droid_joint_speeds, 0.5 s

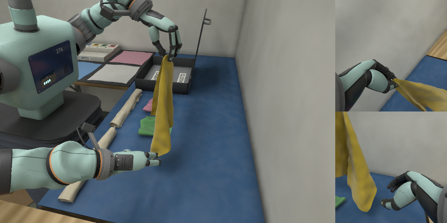R joints 77 90 -86 119 26 -7 119, 519 -203 130, 8 72 -69, 99 3 15, 29, tips 12 19 104, 18 60 106, 3 60 106. L joints 126 36 -76 91 104 -101 111, 539 -56 351, 17 -1 -98, -98 7 -17, 0, tips 12 -35 103, 18 -46 105, 3 -44 104. Torso joints 196. Base. Camera 662 -528 527, -21 79 -58, 97 25 0

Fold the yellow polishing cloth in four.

[-0.40, -0.26, 0.18, -0.25, -0.21, 0.05, 0.00, 0.64, 0.000, 0.000, 0.000, 0.000, 0.000, 0.000, 0.000, 0.000, 0.000, -0.24, -0.06, -0.09, 0.02, -0.22, 0.17, 0.01, 1.00, 0.000, 0.000, 0.000, 0.000, 0.000, 0.000, 0.000, 0.000, 0.000, 0.082, 0.000, 0.000, 0.000]
